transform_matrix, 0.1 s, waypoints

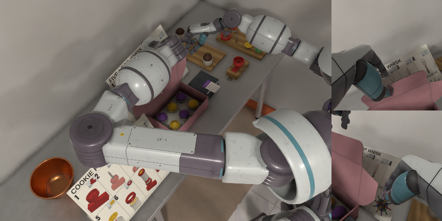R 801 58 1013, -2 49 -87, 70 63 34, 0, tips 22 47 154, 25 67 156, 9 55 93. L 701 263 1153, 26 -7 -96, -89 -41 -20, 14, tips 22 -33 153, 23 -82 154, 9 -54 93. Base. Camera -251 564 2159, 56 -18 -81, -43 -90 -10
right matrix: -0.718 0.695 -0.023 0.801 0.596 0.633 0.494 0.058 0.358 0.341 -0.869 1.013; gripper: 0.000; thumb: 0.022 0.047 0.154; index: 0.025 0.067 0.156; middle: 0.009 0.055 0.093
left matrix: 0.385 -0.887 0.255 0.701 -0.907 -0.415 -0.072 0.263 0.170 -0.204 -0.964 1.153; gripper: 0.014; thumb: 0.022 -0.033 0.153; index: 0.023 -0.082 0.154; middle: 0.009 -0.054 0.093
base: 0.000 0.000 0.000

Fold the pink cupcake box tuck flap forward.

right matrix: -0.713 0.701 -0.018 0.801 0.603 0.627 0.493 0.058 0.357 0.341 -0.870 1.014; thumb: 0.022 0.054 0.152; index: 0.025 0.059 0.154; middle: 0.009 0.054 0.092
left matrix: 0.385 -0.887 0.255 0.701 -0.907 -0.415 -0.072 0.264 0.170 -0.204 -0.964 1.154; gripper: 0.015
base: 0.001 0.000 0.000
